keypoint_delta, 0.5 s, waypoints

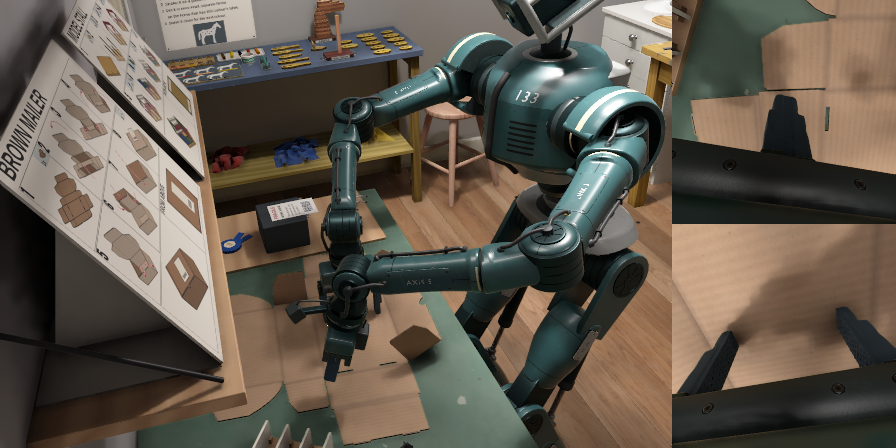R -42 869 1078, 0 100 0, -99 0 -17, 96. L -79 824 855, -26 96 0, 9 2 100, 0. Base. Camera 884, -4 52 85, 100 9 0

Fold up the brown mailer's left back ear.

R500520501504500500495500500 L463546464500501491511501482
